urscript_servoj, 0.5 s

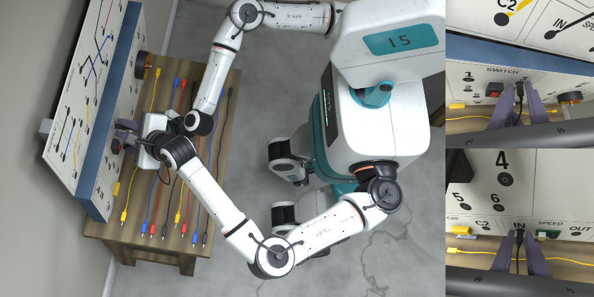R joints 99 1 -117 77 -126 60 -71, 659 23 97, 73 0 -68, -17 -97 -17, 22. L joints 100 32 -87 83 -93 51 -125, 665 42 275, 56 -49 -66, -15 -85 50, 23. Torso joints 326. Camera 503 536 1464, -7 -35 -93, -100 1 7
servoj([1.7275, 0.0194, -2.0482, 1.3389, -2.2037, 1.0461, -1.2360]) # right
rq_move(212) # right
servoj([1.7370, 0.5555, -1.5179, 1.4404, -1.6213, 0.8975, -2.1779]) # left
rq_move(210) # left
set_torso([0.326])

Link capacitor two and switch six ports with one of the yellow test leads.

servoj([1.7737, 0.0426, -2.0438, 1.4366, -2.1968, 1.0882, -1.1914]) # right
servoj([1.7628, 0.6181, -1.5131, 1.5249, -1.6251, 0.9264, -2.1387]) # left
